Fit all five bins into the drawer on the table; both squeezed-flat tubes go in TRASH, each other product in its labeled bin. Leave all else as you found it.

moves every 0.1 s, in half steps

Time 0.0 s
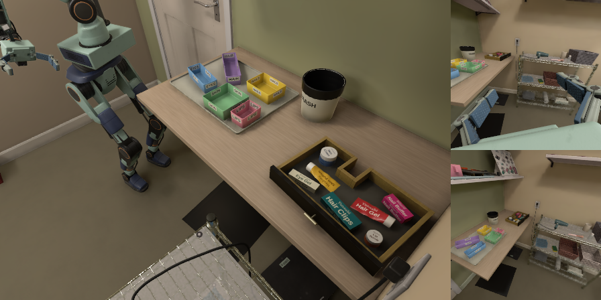C547 R324627477569516429437465431138e299533540

hold
B500499501
B500497504
B500494509
B499490513
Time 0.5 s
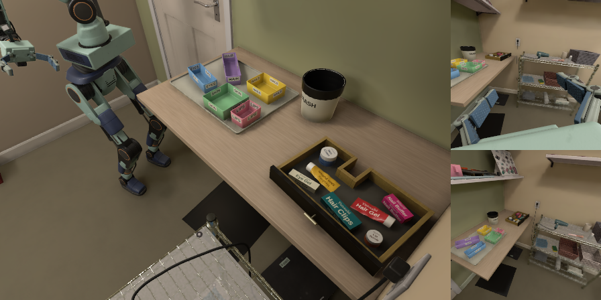C547 R325627475570516430438465430138e298533539

B499487517
B500484522
B500482526
B499479529
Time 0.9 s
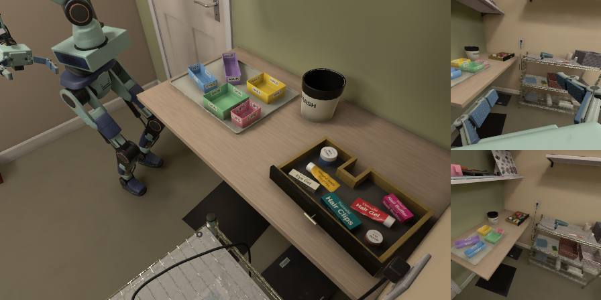C547 R327627469574516435442465426138e297533531

B499476533
B500473536
B500471539
B499469542
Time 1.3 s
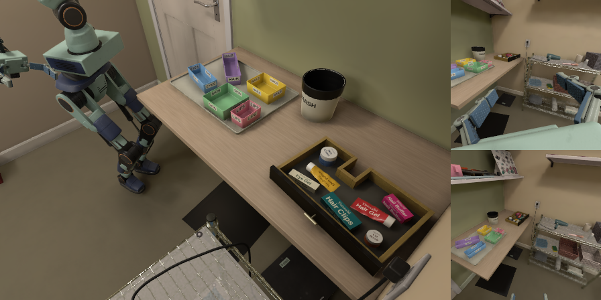C547 R332627458581516443451465420138e295533516

B499468544
B500466547
B500464549
B500463551
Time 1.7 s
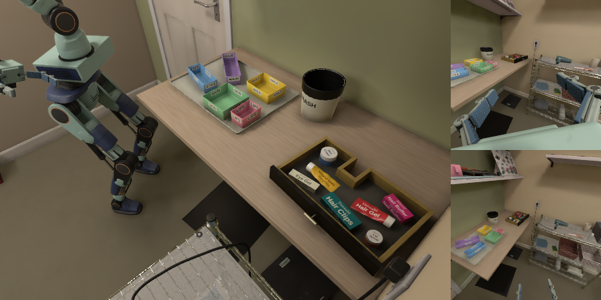C547 R340627446588516455463465414138e295533498

B500463552
B500462553
B500461553
B500461553
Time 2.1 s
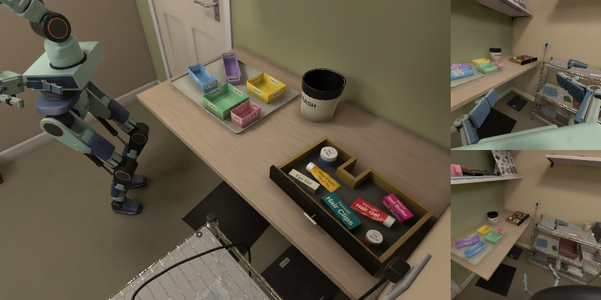C547 R351627433594516470477465409138e299533477

B500461553
B499461553
B499462552
B500463552
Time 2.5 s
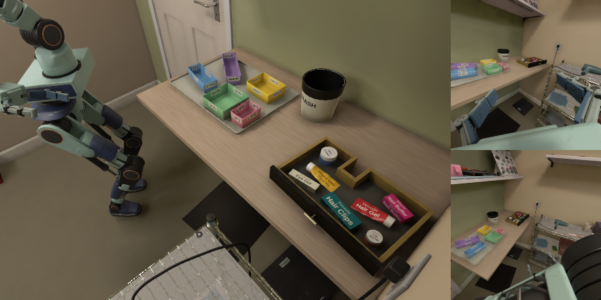C547 R364627422598516486492465407138e305533457

B500464550
B500465548
B500467545
B500469543
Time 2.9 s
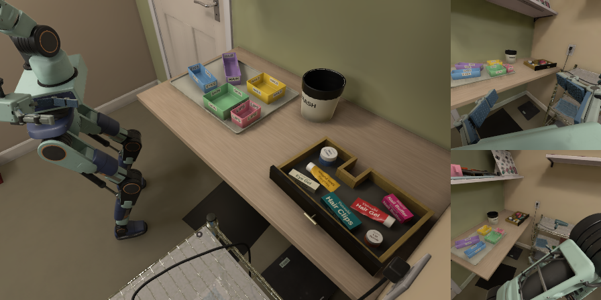C547 R378627414599516501506465406138e314533440

B499471540
B499473537
B499475534
B500478531
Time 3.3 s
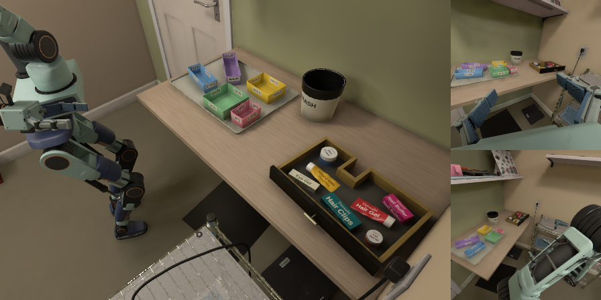C547 R389627409598516512517465408138e323533428

B500480527
B499483523
B499486519
B499490514
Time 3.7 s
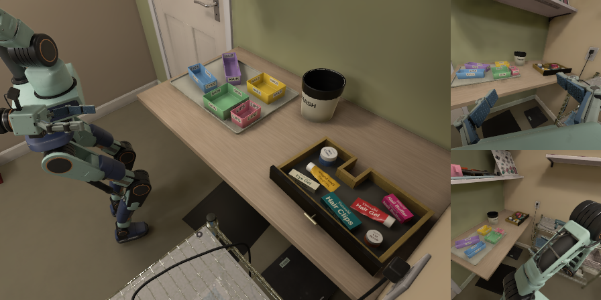C547 R397627407597516519523465409138e329533421

B500493510
B500496506
hold
B500498501
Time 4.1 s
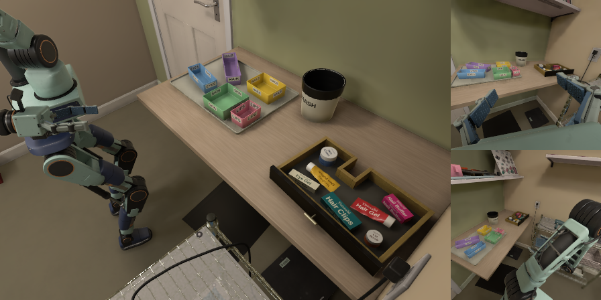C547 R399627407596516521525465410138e331533419

B501495501
B502492502
B502489503
B503486505
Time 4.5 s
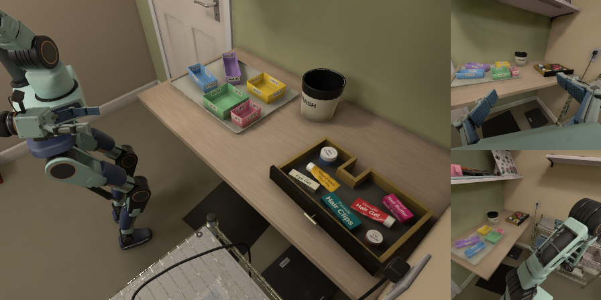C547 R401627405596516522526465410138e333533416

B504483505
B504480506
B504478507
B505476507
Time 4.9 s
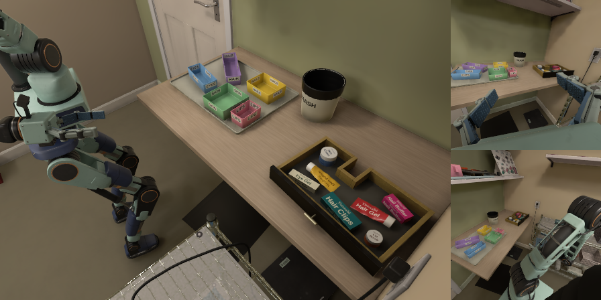C547 R408627399596516523527465410138e340533410

B506473508
B506471509
B506470509
B507468510
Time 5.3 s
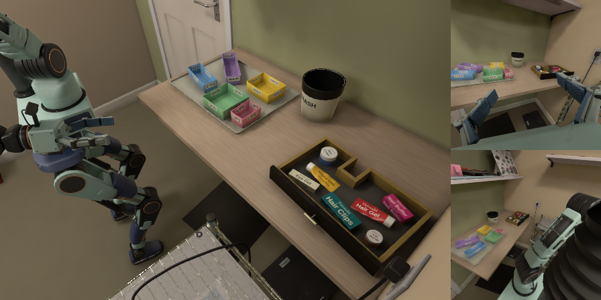C547 R417627391595516526530465411138e349533400

B507466511
B507464511
B508463511
B508462511
